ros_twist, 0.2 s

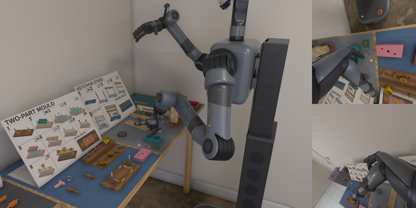R 527 -45 543, -21 88 -42, 98 18 -12, 96, tips 17 -13 122, 29 106 124, 6 107 125, -18 107 121. L 413 183 111, 81 26 -52, 26 64 72, 71, tips 17 13 122, 29 -105 123, 6 -44 75, -13 -40 67. Camera -160 1156 682, 43 -83 -36, -89 -46 1

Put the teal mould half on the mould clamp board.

right_twist: {linear: {x: 0.000, y: 0.000, z: 0.000}, angular: {x: 0.00, y: 0.00, z: 0.00}}
right_gripper: {position: 0.096}
right_thumb: {thumb_x: 0.000, thumb_y: 0.000, thumb_z: 0.000}
right_index: {index_x: 0.000, index_y: 0.000, index_z: 0.000}
right_middle: {middle_x: 0.000, middle_y: 0.000, middle_z: 0.000}
right_ring: {ring_x: 0.000, ring_y: 0.000, ring_z: 0.000}
left_twist: {linear: {x: 0.018, y: -0.092, z: -0.019}, angular: {x: -0.79, y: 0.10, z: 0.64}}
left_gripper: {position: 0.071}
left_thumb: {thumb_x: 0.000, thumb_y: 0.000, thumb_z: 0.000}
left_index: {index_x: 0.000, index_y: 0.000, index_z: 0.000}
left_middle: {middle_x: 0.000, middle_y: 0.000, middle_z: 0.000}
left_ring: {ring_x: 0.000, ring_y: 0.000, ring_z: 0.000}
